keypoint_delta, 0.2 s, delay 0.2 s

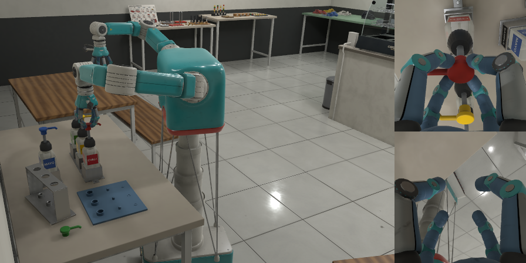R -494 527 2044, 1 100 0, 85 0 53, 49, tips 0 -31 123, 31 0 123, 0 31 123, -31 0 123. L -419 591 1440, -1 100 0, -35 -1 -94, 24, tips 0 19 122, 18 0 122, 0 -19 122, -20 0 122. Base. Camera 825, 1 39 92, 100 -2 0

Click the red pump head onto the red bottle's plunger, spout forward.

R499501499504499503496499499t500500500i500500500m500499500r501500500 L500517499508501515497501487t500475484i467500476m500536474r536500474 B500500500
